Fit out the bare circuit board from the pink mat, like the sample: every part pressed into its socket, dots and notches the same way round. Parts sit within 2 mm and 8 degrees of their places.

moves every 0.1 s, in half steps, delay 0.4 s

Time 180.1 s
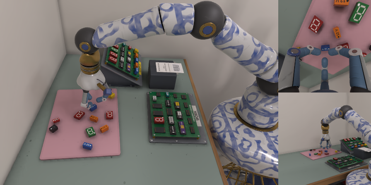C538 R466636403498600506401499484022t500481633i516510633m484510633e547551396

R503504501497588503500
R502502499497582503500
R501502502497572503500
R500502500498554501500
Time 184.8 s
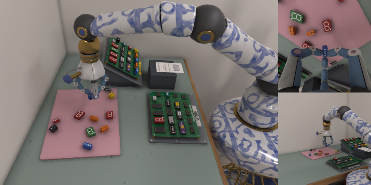C538 R467628404500600500465500594017t500486633i513509631m484510633e546552392

B500549499
B500552499
B499551499
B499549500
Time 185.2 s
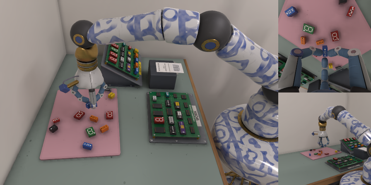C538 R467628391500600500465500594017t500486633i513509631m484510633e547552379

B499546500
B500540500
B500532499
B500524499
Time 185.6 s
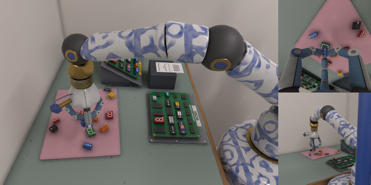C538 R467628369500600500465500594017t500486633i513509631m484510633e547552357

R501500502498500501500 B499515500
hold
R501498504
hold
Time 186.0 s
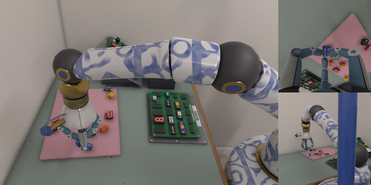C538 R468628352500600500465500594017t500486633i513509631m484510633e548552340

hold
hold
R500500500
hold
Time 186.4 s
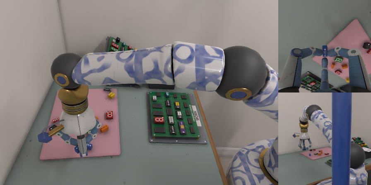C538 R468628349500600499465501594017t500486633i513509631m484510633e548552336

hold
R517488507500496500500
R538478515500490500500
R564474523501484502500
R584480532502480499500
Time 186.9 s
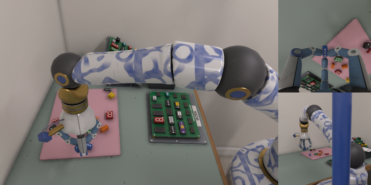C538 R468628349500600499465501594017t500486633i513509631m484510633e548552336

R601484539502478499500
R610488542502476499500
R615494543502474499500
R615498543502474499500
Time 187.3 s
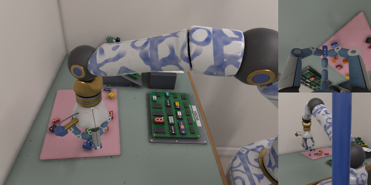C538 R478624352499600500457500590017t500486633i513509631m484510633e554543336

R615500545502474499500
R613502545502476499500
R613506543502476499500
R613510543502474499500
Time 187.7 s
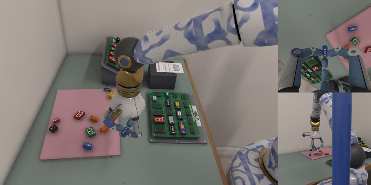C538 R501622361498600501442498581017t500486633i513509631m484510633e572527339

R611514544502474499500
R608518543502476499500
R598522538502478499500
R582526532499480498500
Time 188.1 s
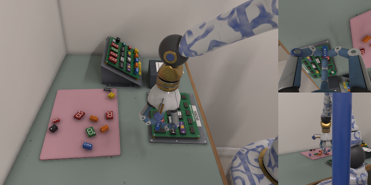C538 R525623371496600501428496569017t500486633i513509631m484510633e590518345

R555530522499486498500
R532530515502490499500
R515518508
hold
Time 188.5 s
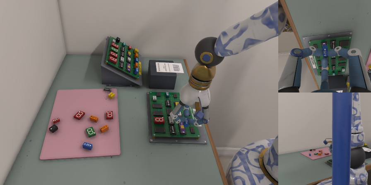C538 R547627379495600501417495556017t500486633i513509631m484510633e607514350

hold
hold
R499506503
R499514504
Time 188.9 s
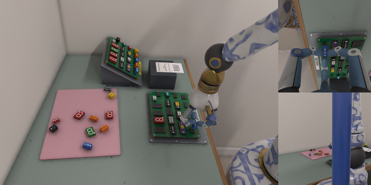C538 R553632382495600502414495550017t500486633i513509631m484510633e608514351

R499518504
R501516502
R500512500
R500508500
R500506500
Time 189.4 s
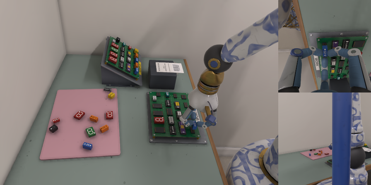C538 R553634383495600502414495550017t500486633i513509631m484510633e606514351

R500506500
hold
hold
hold
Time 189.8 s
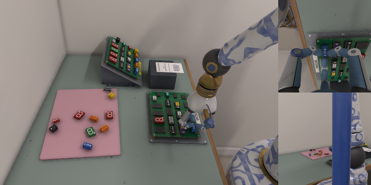C538 R553637383495600502414495550017t500486633i513509631m484510633e603514351

Rt500502499i499498499
Rt500499500i499500500
Ri501501500m499501500
R498498501t500498500i502501500m498501500
R498494501t500498500
R500492500i501500500m499500500
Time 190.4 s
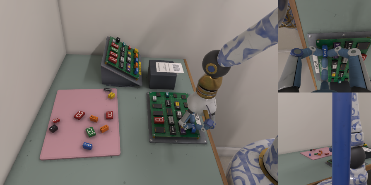C538 R553637383495600502414495550017t500486633i513509631m484510633e602515351

R502488499t500497500m501499500
R500486500i501500501
Rt500498499
hold
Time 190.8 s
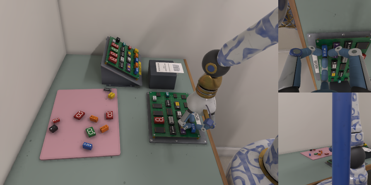C538 R553637383495600502414495550020t500484633i514510631m482511633e603514351

hold
Ri501500501
R500498500499500498500t500503500i499498501m502499500
R498500494498500494500t500505500i497497500m504497500
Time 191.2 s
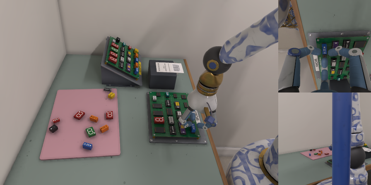C538 R553635383495600502414495550022t500481633i515510632m483510633e605514351

R497500490497500490500i496497500
Rt500504500i496497500m504497500
R499500498t500504500i496498500m504498500
Rt500504500i496498500m504498500
Rt500500499i498499499m502499499
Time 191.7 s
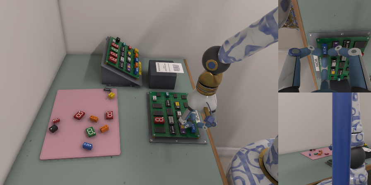C538 R553635382497600501414497550018t500484633i515509633m485509633e604514350

Rt500503498i495497497m505497497
Rt500501500i499499499m501499499
R500506500t500503499i496498498m504498498
R500510500t500504498i494497496m506497496
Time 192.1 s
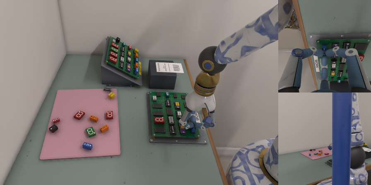C538 R553635381500600500414500551007t500489632i510506633m489506633e602515350

R500516500t500500501i500500501m500500501
R500520500i501501502m499501502
R502524499
R500530500t500500501i499500501m501500501
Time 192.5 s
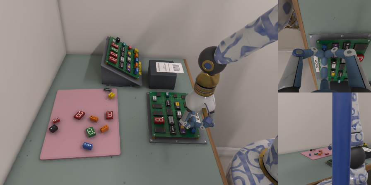C538 R553635381500600500414500550002t500491631i507504631m492504631e602515350

R500528500t500502500i496498499m504498499
R500528500t500505499i493497497m507496497
hold
hold
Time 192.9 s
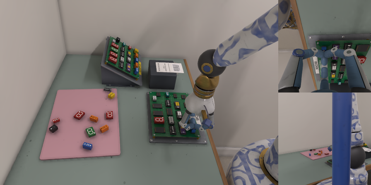C538 R553637381500600500414500551000t500491630i507503630m493504630e600515350

R500508500m505497499
R500490500t500501501i497499500m502499500
R500478500t500496502i503502502m497502502
R501470502t500493502i507504502m493504503
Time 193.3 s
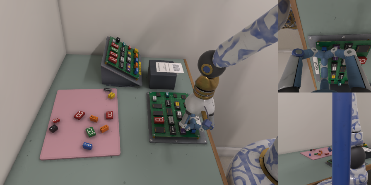C538 R553638381500600500414500550000t500492628i506503628m494503628e599515350

R501468502t500494502i507504502m493504503
R498468501
R500478500
hold
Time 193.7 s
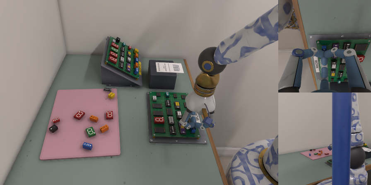C538 R553634381500600500414500551003t500489631i508504631m492504630e602515350

hold
hold
R483486499500506500500t500497500i502502500m498502500
R464474499500514500500
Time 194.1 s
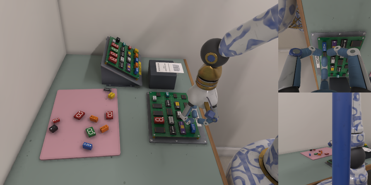C538 R553629382500600500414500550015t500485632i514507632m487507633e608514350

R439474499500522500500
R415480498500528500500
R394486498500532500500
R386490499500534500500e405528480
R384498498500536500500
